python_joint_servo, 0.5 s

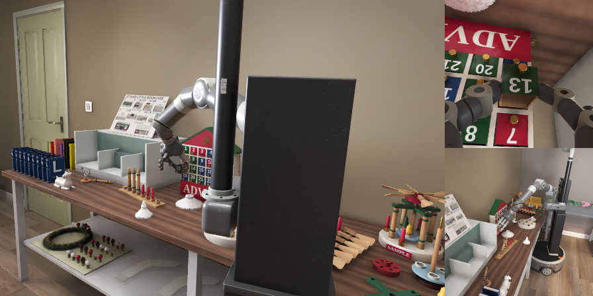R joints -57 63 -4 54 -53 60 -23, 635 583 174, 58 -7 -81, 12 99 0, 37, tips 0 -31 175, 30 96 176, 0 29 178, -30 95 177. Torso joints 795. Base. Camera -684 -17 517, 95 27 -16, 28 -96 5
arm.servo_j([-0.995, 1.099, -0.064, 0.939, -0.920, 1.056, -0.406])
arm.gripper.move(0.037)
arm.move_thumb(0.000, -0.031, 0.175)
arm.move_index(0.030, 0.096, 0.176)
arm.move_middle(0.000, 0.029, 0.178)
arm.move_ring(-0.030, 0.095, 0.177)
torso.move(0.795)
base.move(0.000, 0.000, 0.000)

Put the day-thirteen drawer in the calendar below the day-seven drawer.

arm.servo_j([-0.984, 1.114, -0.068, 0.913, -0.919, 1.058, -0.409])
arm.gripper.move(0.022)
arm.move_thumb(0.000, -0.001, 0.164)
arm.move_index(0.030, 0.097, 0.176)
arm.move_middle(0.000, -0.017, 0.156)
